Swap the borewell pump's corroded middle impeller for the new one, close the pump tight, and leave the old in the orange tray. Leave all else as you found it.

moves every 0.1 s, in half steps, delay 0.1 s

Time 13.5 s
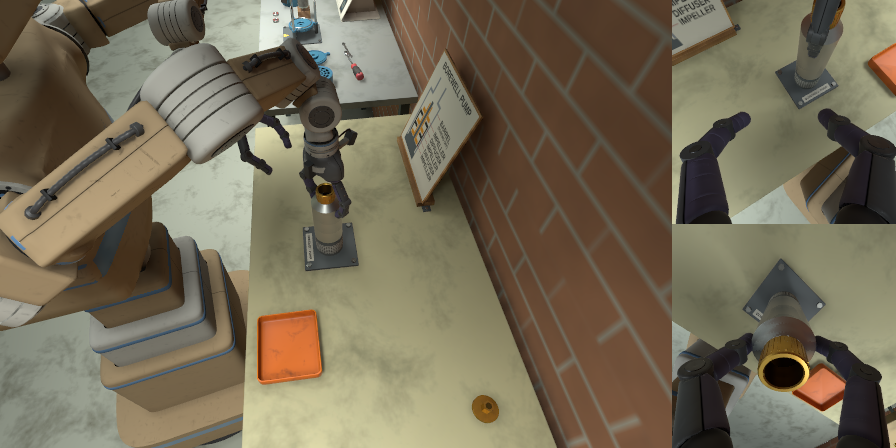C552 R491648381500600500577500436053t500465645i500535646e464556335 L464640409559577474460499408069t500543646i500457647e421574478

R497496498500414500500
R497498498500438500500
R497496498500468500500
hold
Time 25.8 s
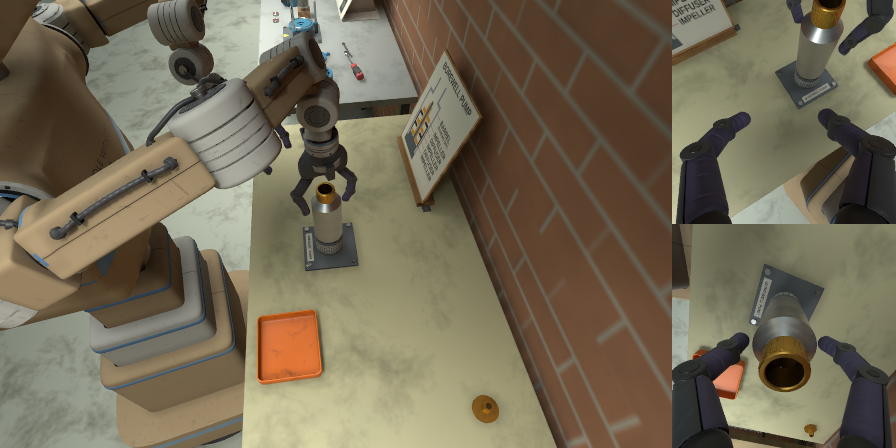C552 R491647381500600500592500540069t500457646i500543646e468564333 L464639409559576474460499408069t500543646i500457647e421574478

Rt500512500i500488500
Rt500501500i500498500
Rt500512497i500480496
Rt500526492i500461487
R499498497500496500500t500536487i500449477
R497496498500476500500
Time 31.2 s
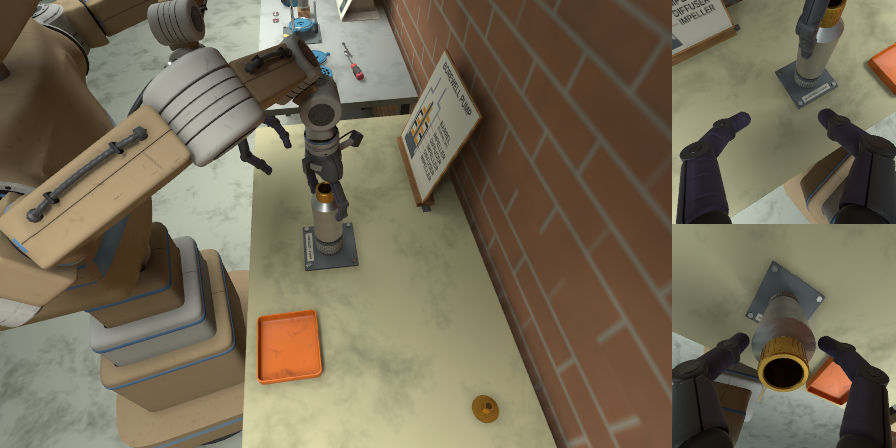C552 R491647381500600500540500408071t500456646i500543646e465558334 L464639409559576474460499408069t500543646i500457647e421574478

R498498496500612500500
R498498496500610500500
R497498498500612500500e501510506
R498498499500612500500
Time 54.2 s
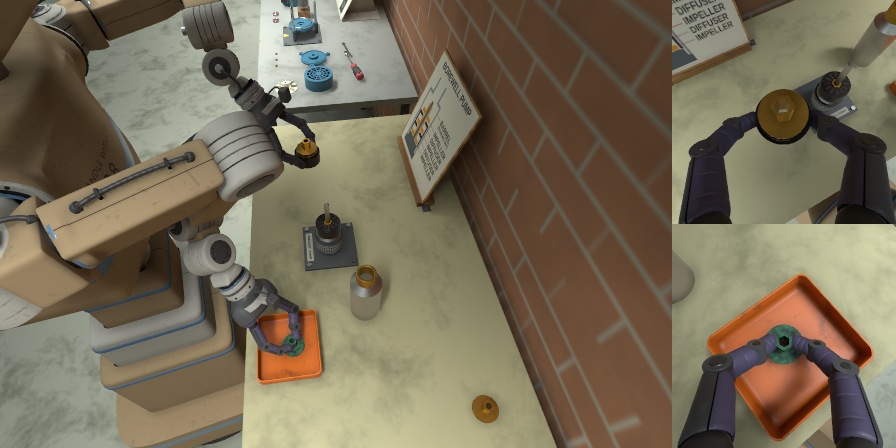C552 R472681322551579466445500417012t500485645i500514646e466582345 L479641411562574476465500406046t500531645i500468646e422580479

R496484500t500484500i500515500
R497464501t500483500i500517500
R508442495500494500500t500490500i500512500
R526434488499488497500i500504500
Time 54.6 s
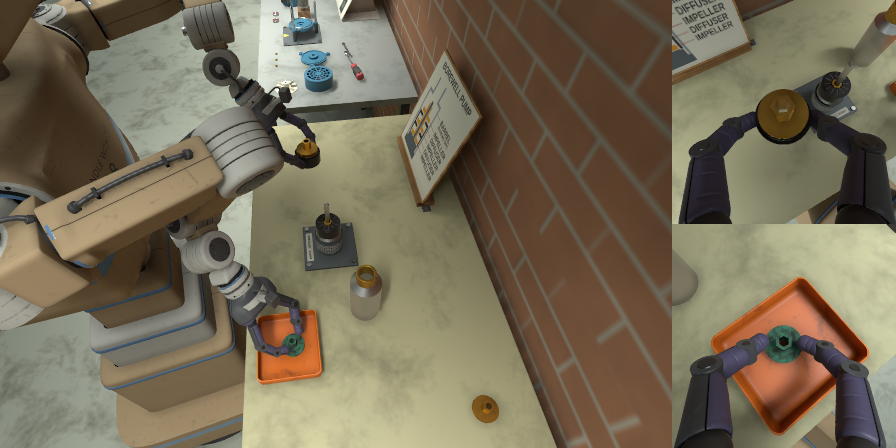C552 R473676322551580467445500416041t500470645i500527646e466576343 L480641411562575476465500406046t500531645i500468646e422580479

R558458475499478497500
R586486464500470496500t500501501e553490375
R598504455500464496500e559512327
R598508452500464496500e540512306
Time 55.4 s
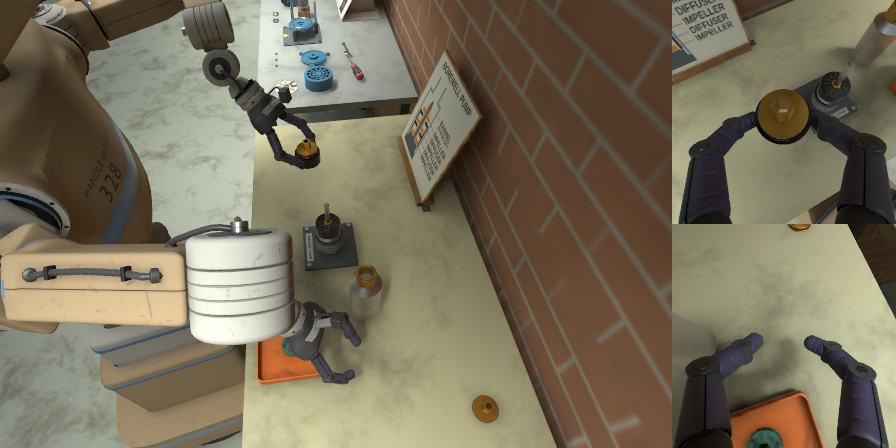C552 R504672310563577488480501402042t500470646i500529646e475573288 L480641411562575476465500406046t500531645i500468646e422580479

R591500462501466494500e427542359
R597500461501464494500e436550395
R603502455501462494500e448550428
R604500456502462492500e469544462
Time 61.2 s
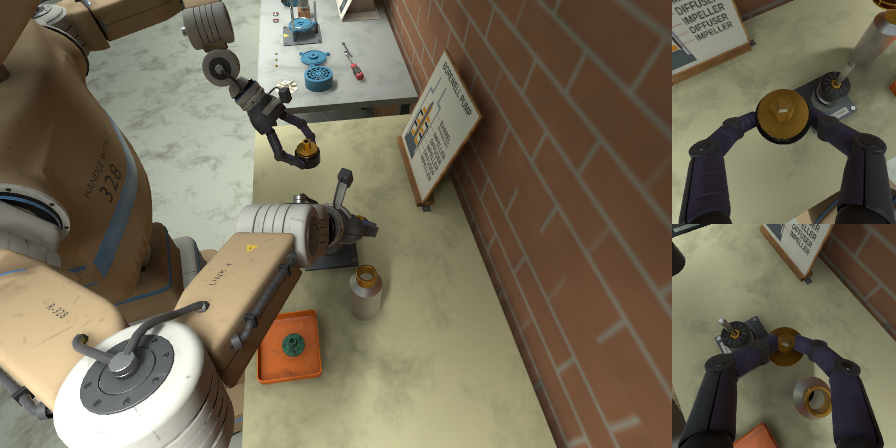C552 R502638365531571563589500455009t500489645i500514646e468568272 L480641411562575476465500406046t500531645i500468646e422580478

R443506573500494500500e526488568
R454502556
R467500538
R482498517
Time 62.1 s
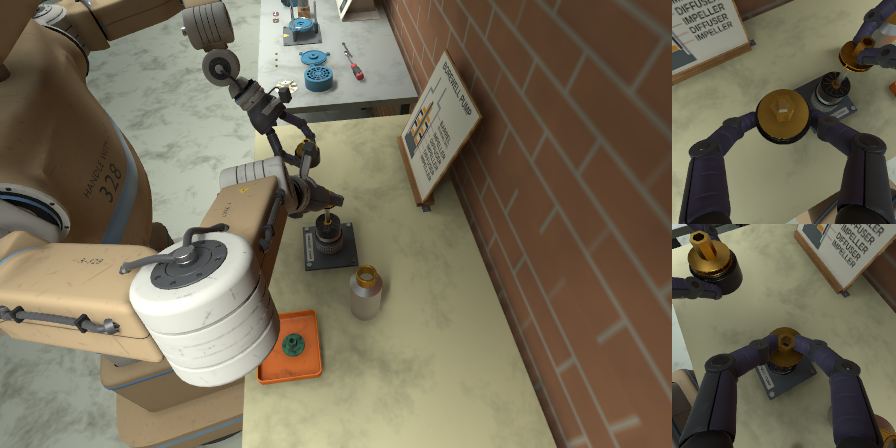C552 R491640380529571564591500459009t500489645i500514646e472566285 L480641411562575476465500406046t500531645i500468646e422580478

Rt500530482i500454466
R497496498
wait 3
R498504503501504498500
R497512505501506498500
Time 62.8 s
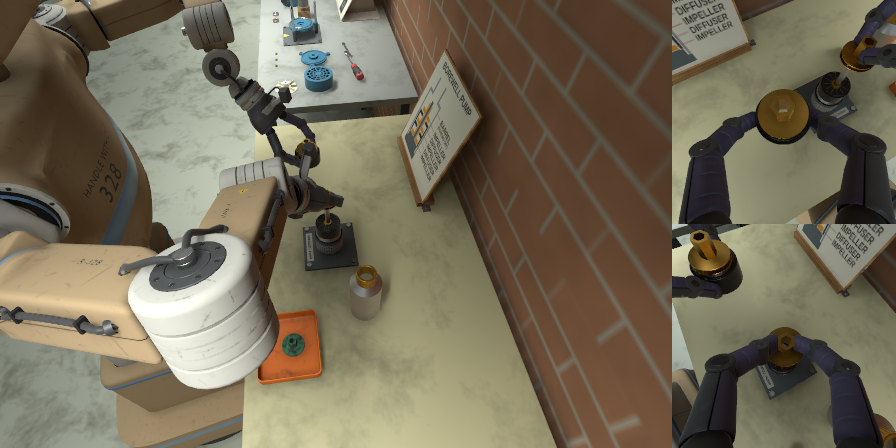C552 R491640380529571564591500458009t500489645i500514646e472567285 L480641411562575476465500406046t500531645i500468646e422580479

R496514502500504500500
R497512501
R498514499
R498518499
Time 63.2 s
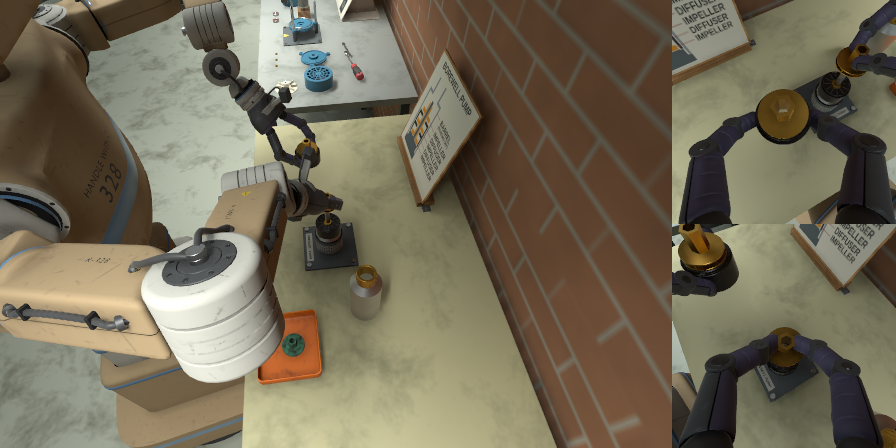C552 R490643381531571563590500456009t500489645i500514646e473568286 L480641411562575476465500406046t500531645i500468646e422580478

R498528499
R498538499
R498542499
R498542499
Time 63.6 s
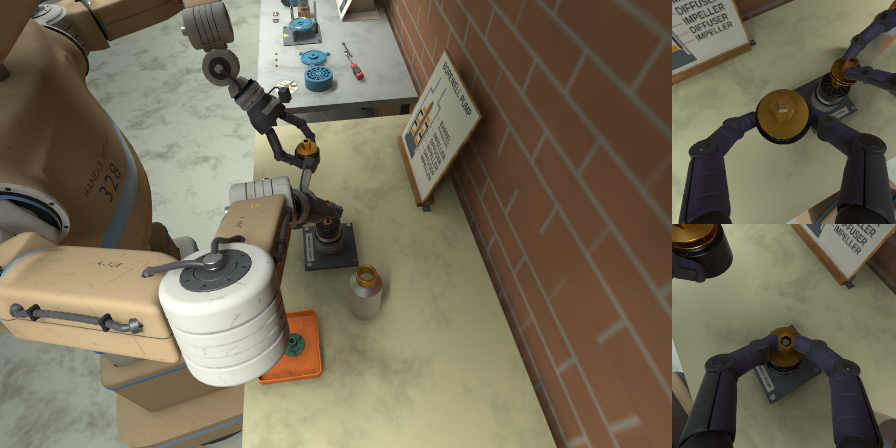C552 R490651381531571563590500456009t500489645i500514646e475575287 L480641411562575476465500406046t500531645i500468646e422580479

R498532499
R498520499
R498508499
hold
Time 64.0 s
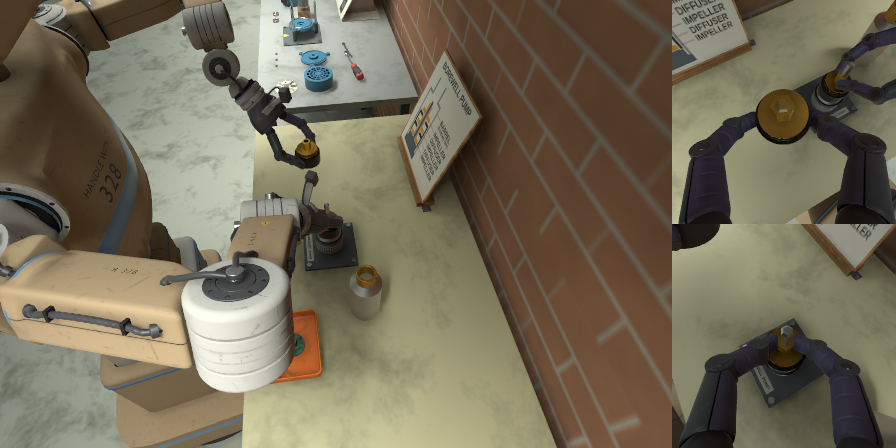C552 R490657381531571563590500456009t500489645i500514646e475580287 L480641411562575476465500406046t500531645i500468646e422580479

hold
R497500501t500516492i500473486
R499502502t500501500i500499500
Rt500498500i500502500
R497498498t500496500i500504500
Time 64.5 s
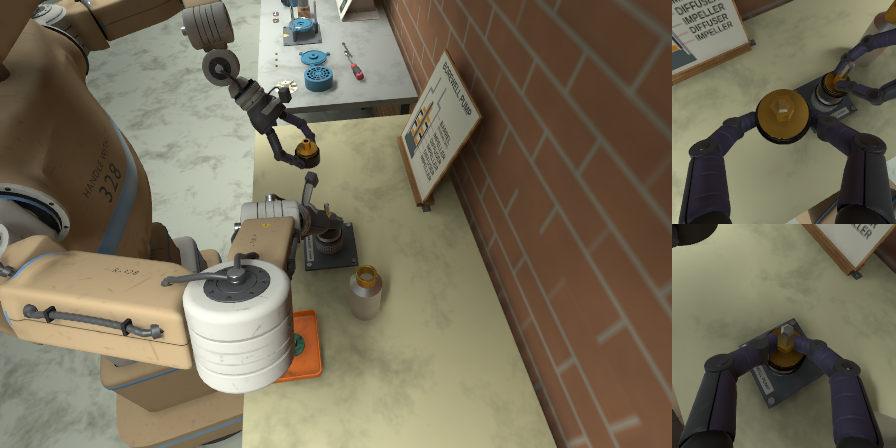C552 R490658381531571563590500456011t500487646i500515646e475580287 L480641411562575476465500406046t500531645i500468646e422581479

R492488490t500489500i500510500
R488474478t500474500i500524500e494478482
R486454461496500502500t500467500i500531500
R488442448492502505500t500476500i500524500 L497496498
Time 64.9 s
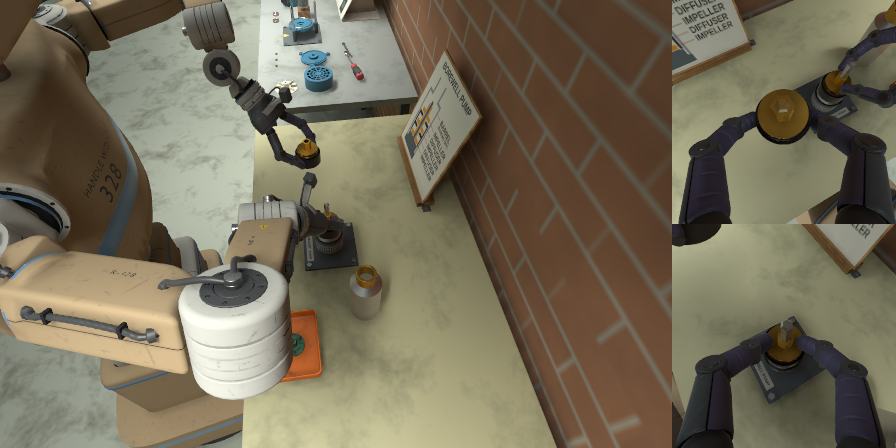C552 R489655377531571563590500456043t500470646i500529647e474575283 L480641411562575476465500406046t500531645i500468646e422580479

R502452443483504513500i500513500 L499498490
R522462445476508520500 L504496482500502500500
R536472449471512524500 L509496470500504500500
R538480453468514525500 L512496461498504499500
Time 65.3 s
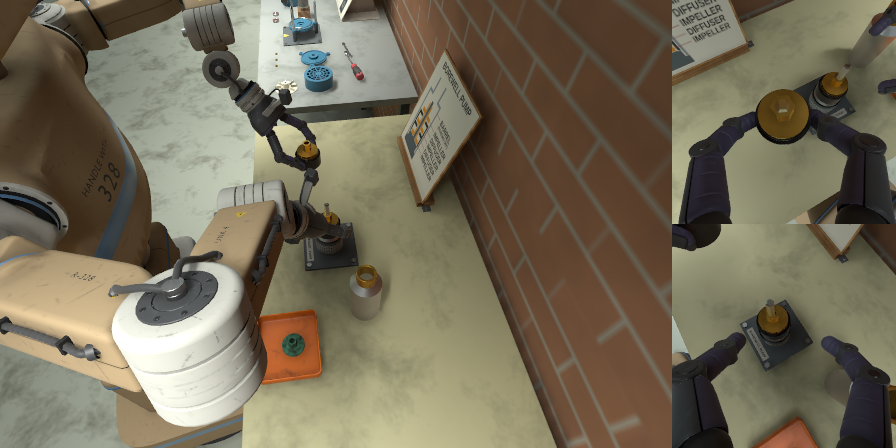C552 R491646365525581552588503452079t500452646i500547647e470564279 L481641408562575476464500407046t500531645i500468646e424580475

R540484454466516524500 L517496445498506499500
R540488454467516522500 L520496433500508500500
R537494455469516521500 L521496428501508498500
R537500455469516521500e506480567 L520496430501506498500
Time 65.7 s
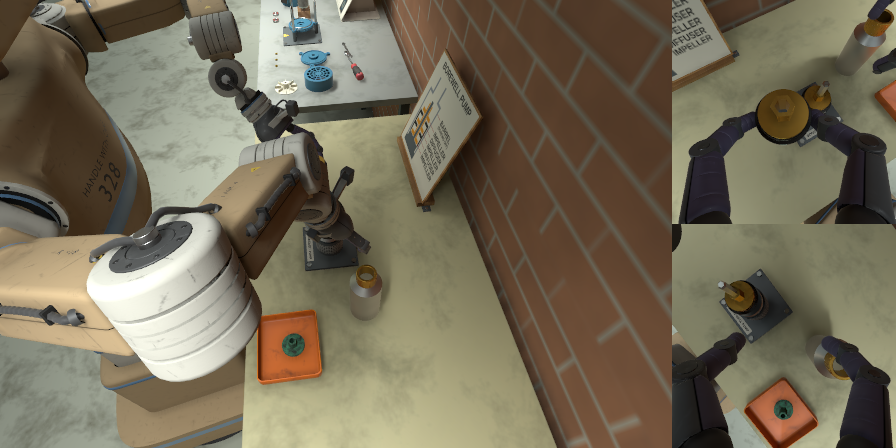C552 R500644355515594531581506442079t500452646i500547647e470557287 L485641396561575473460500409046t500531645i500468646e429581465

R537502455467518519500 L519496439498506499500
R535504458468516518500 L515496453498506499500
R530504467473514514500 L509496466
R520502475479510508500 L505496477500502500500
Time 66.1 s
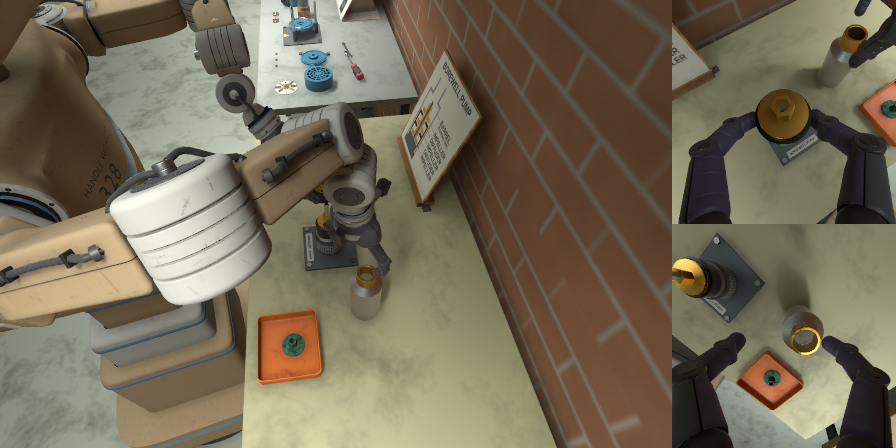C552 R507645346504599510574504433079t500452646i500547647e471555298 L489641385560575470456500410046t500531645i500468646e432581457

R508500486488506504500 L500494488
R500498496494502501500
R497498501
hold
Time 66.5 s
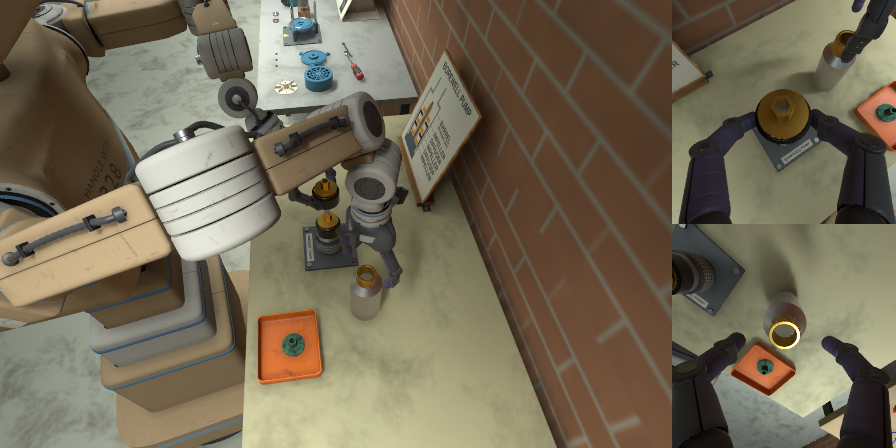C552 R510646342500600500571500429079t500452646i500547647e471556306 L490641381559575470455500411046t500531645i500468646e433581454

hold
hold
hold
R496498502 L496498502
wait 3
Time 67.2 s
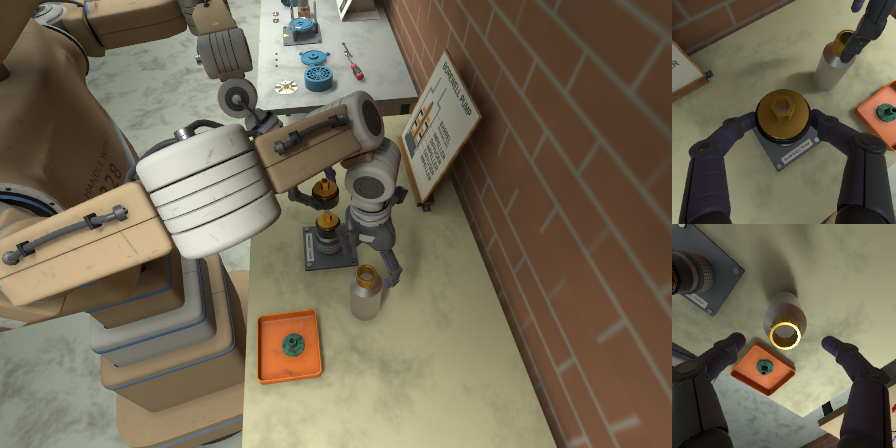C552 R510646343500600500571500429079t500452646i500547647e471556306 L490641382559575470455500411046t500531645i500468646e432581454

R496510500 L497506501
R495524497 L497518501
R497534498 L497532501
R498538499 L497536501
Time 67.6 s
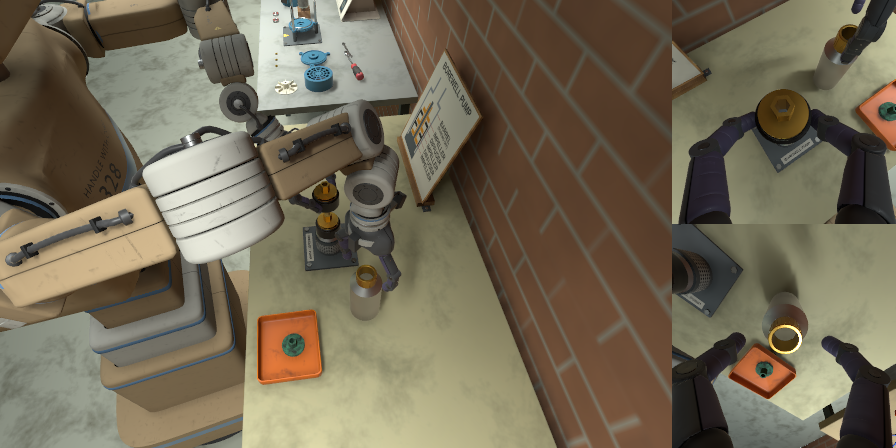C552 R509650342500600500571500429079t500452646i500547647e472558306 L490644382559575470455500411046t500531645i500468646e433582454

R497542501 L497536501
R497538501 L497526501
R497534501 L497522501
R496528500 L497516501
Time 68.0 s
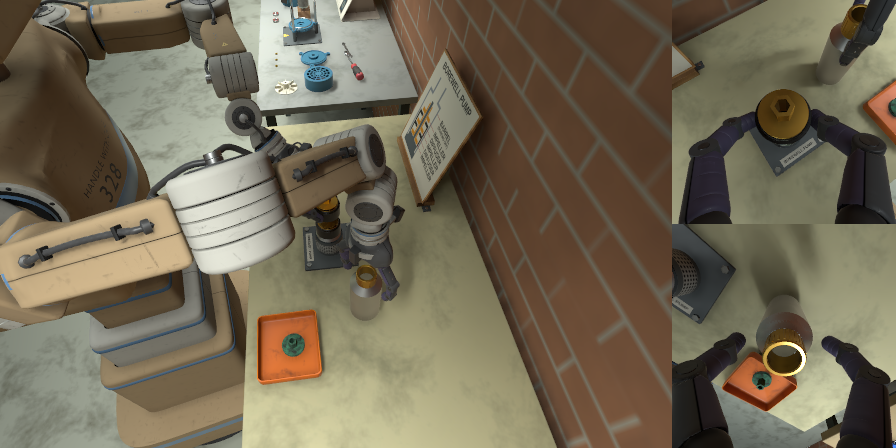C552 R510659342500600500571500429079t500452646i500547647e474563306 L490651381559575470455500411046t500531645i500468646e433587454

R496516500 L497516501
L497518501
L497518501
L497514501
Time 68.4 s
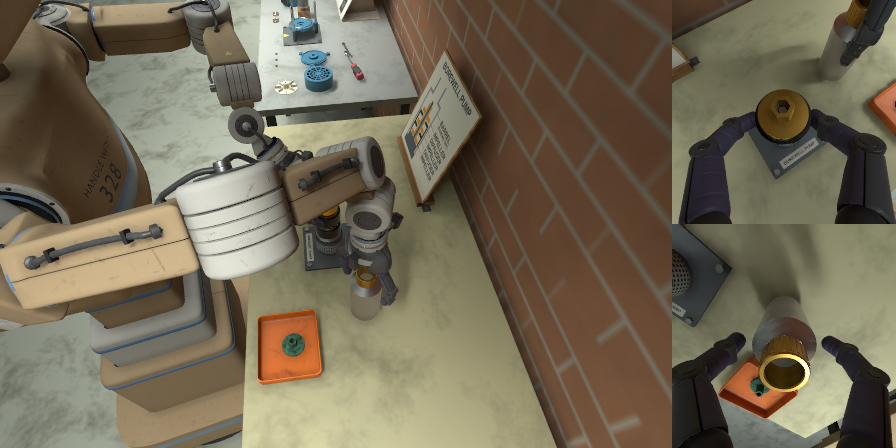C552 R509662342500600500571500429079t500452646i500547647e475566306 L490656381559575470455500411046t500531645i500468646e433591454

L497514501
L496512502
L496506502
hold
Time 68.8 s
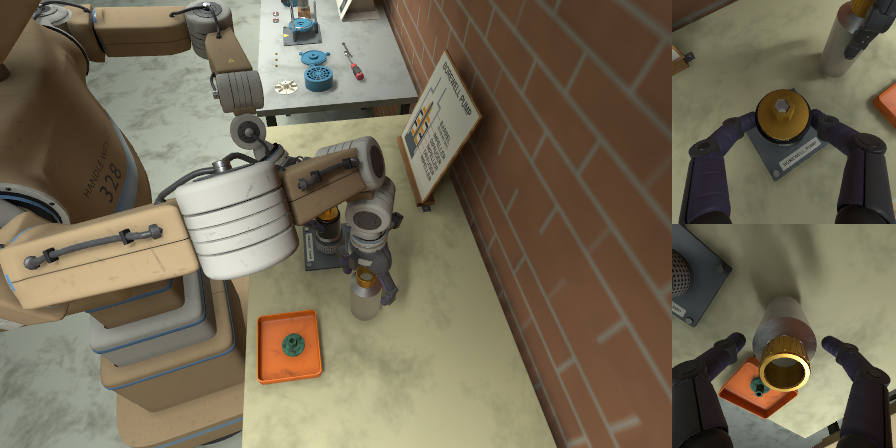C552 R509662342500600500571500429079t500452646i500547647e475566306 L490659381559575470455500411046t500531645i500468646e432593454

L497498501
hold
Rt500507500i500495499 Lt500472490i500539485
Rt500513500i500489499 L497500501t500490498i500515497
R499498502i500488500 Lt500501500i500499500
Rt500511500i500488500 Lt500503500i500497500
Rt500499500i500499500 L496498502t500505500i500496500
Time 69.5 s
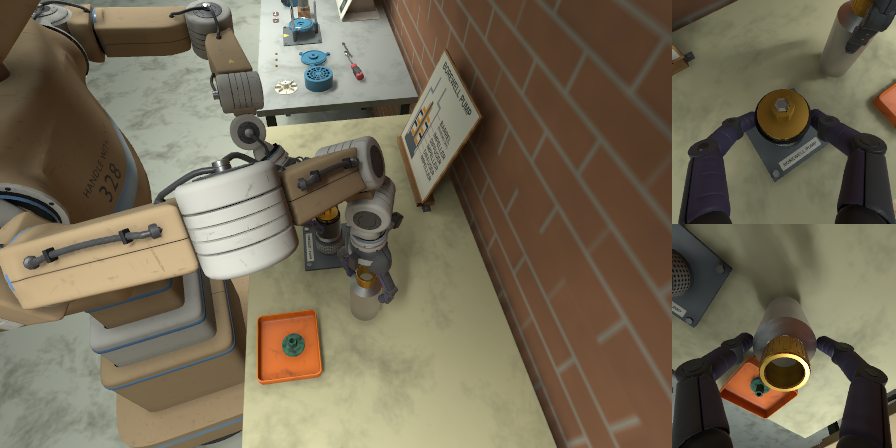C552 R510662342500600500571500429059t500463646i500538646e475566307 L490659381560574470455500411050t500533645i500466646e432593454

Rt500513497i500481496 L490488505t500514500i500487500
Rt500526492i500462487 L482474510t500514500i500487500
Rt500536486i500450478 L467460519t500509500i500491500
Rt500535487 L456450529i500497500
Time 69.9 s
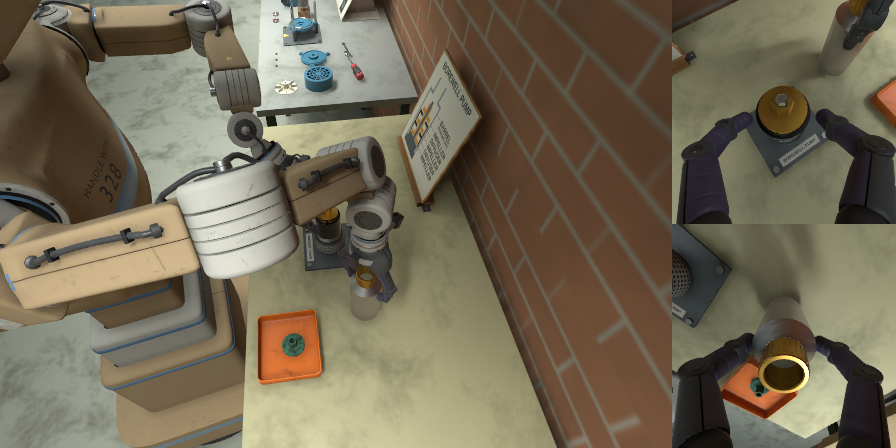C552 R510662342500600500571500429054t500464645i500535646e475566307 L487656383560574470455500411074t500546645i500455646e432590457

Rt500538486i500450477 L447448545
R497492501t500537486 L441454558501496503500
R498478499 L442460568
R496458502500496500500 L443464570502496504500
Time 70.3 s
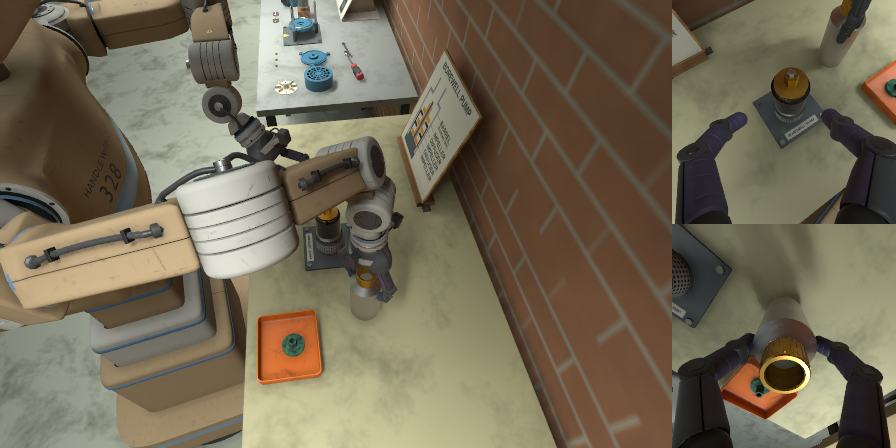C552 R510662342500600500571500429054t500465645i500536646e475565307 L476647393560575471457499410076t500547645i500454646e428583468

R491428515501486498500 L445468567502496504500
R481402531500476500500 L451472561502494504500
R473394547500468500500 L462478547
R469396558500464500500 L473484533
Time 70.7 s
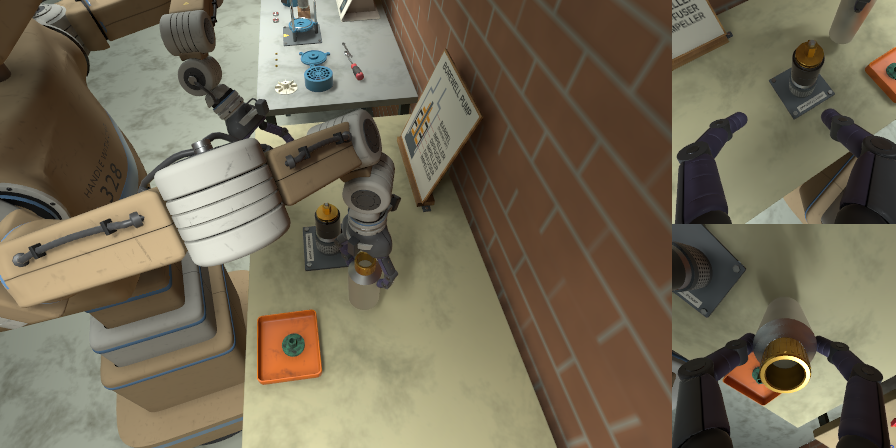C552 R508647346500600500579500439054t500466645i500536646e470555309 L466641406559576473459500409076t500547645i500454646e422577477

R468404560500464500500 L486492515
R467402564500462500500
R463410571500462500500
R459422578500464500500
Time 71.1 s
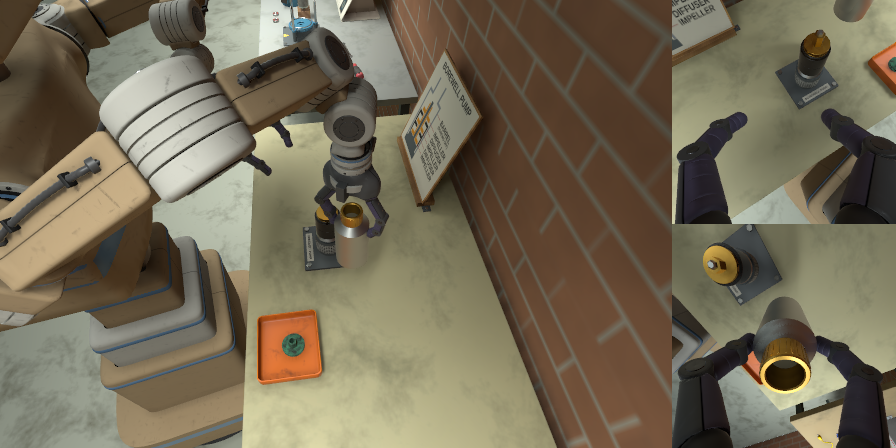C552 R501629359500600500593500462054t500466645i500536646e463544319 L464640409559576474460499409076t500547645i500454646e421576479

R456448586500466500500
R457474584500470500500
R465490568500480500500
R474494545
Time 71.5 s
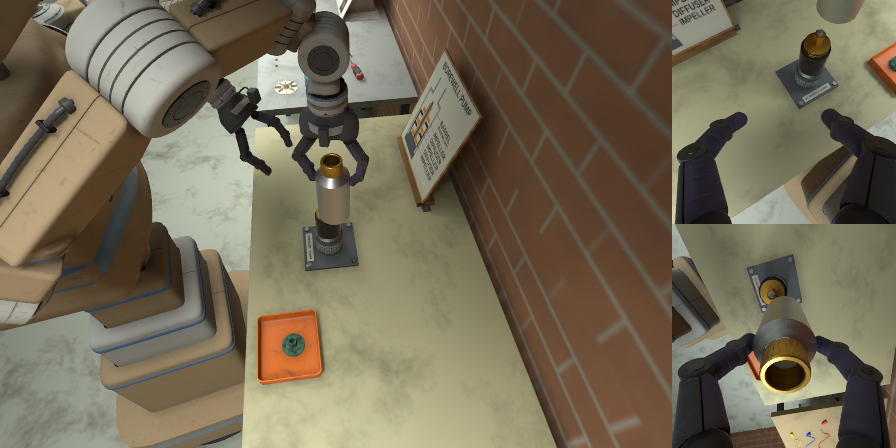C552 R493620377500600500599500484054t500466645i500536646e455542333 L464640409559576474460499409076t500547645i500454646e421576479

R485494521
hold
R498494496
hold
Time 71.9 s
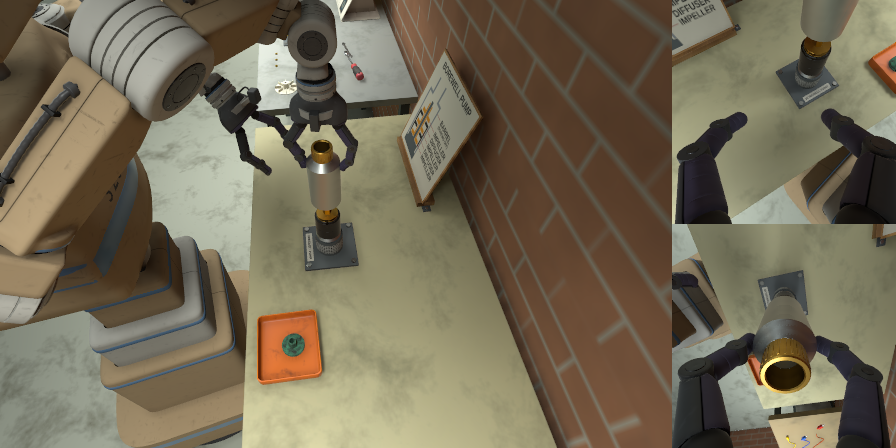C552 R491620382500600500599500486054t500466645i500536646e454543335 L464640409559576474460499409076t500547645i500454646e421576479

hold
hold
R498492496
R497494493 L496496495
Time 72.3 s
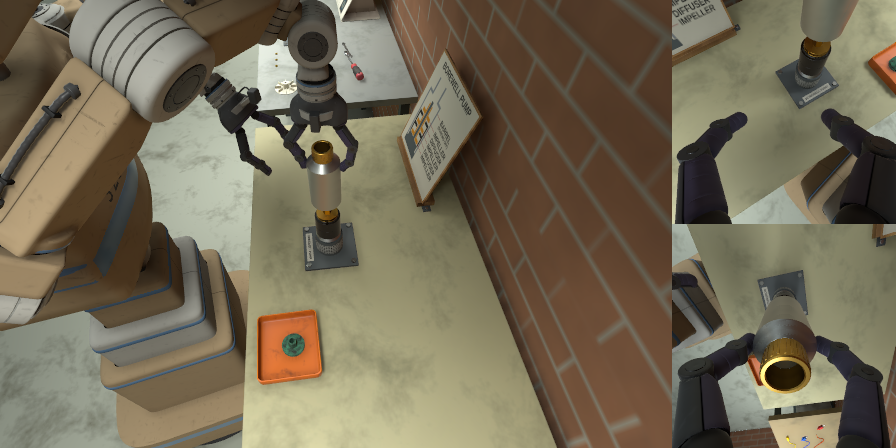C552 R491621382500600500599500486054t500466645i500536646e455543335 L464640409559576474460499409076t500547645i500454646e421576479

hold
hold
hold
R498504499498500499500
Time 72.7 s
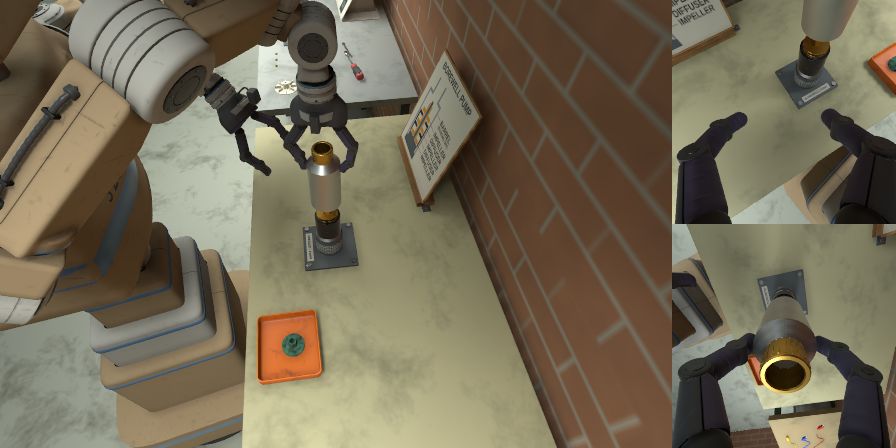C552 R491621381500600500599500486054t500466645i500536646e455543335 L464640409559576474460500409076t500547645i500454646e421576479

R498518499
R496528500497500501500
R496528500
R497524498
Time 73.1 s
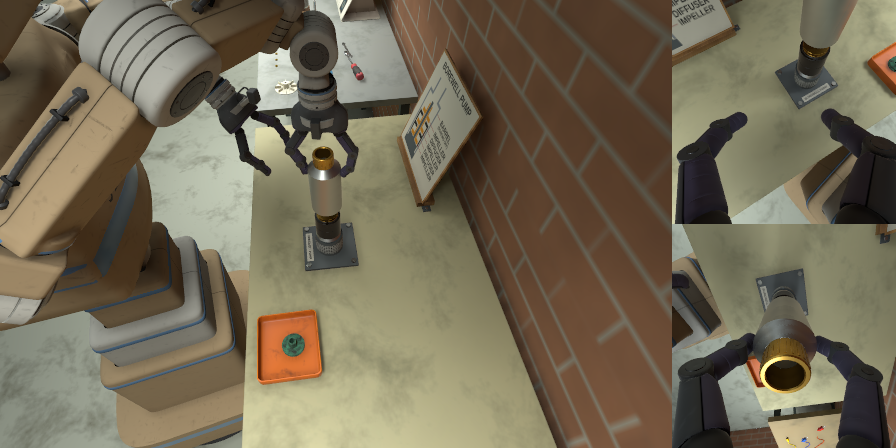C552 R491626381500600499599500486054t500466645i500536646e457546336 L464640409559576474460499409076t500547645i500454646e421576479

R497520498
R497518498
R497518498
R497518498
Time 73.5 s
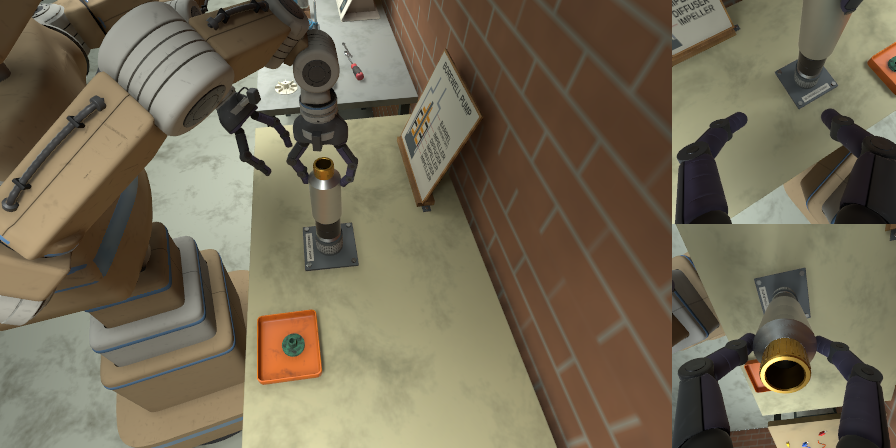C552 R491632381500600499599500486054t500466645i500536646e459548336 L464640409559576474460499409076t500547645i500454646e421576479

R497520498
R498530496
R498538496
R498538499
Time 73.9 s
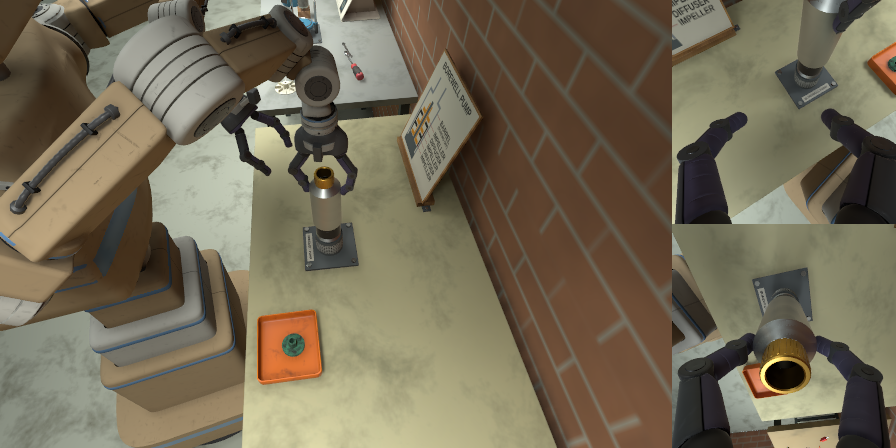C552 R491639381500600499599500486054t500466645i500536646e461552336 L464640409559576474460499409076t500547645i500454646e421576479

R498532499
R497524498
R497512498
R497502498
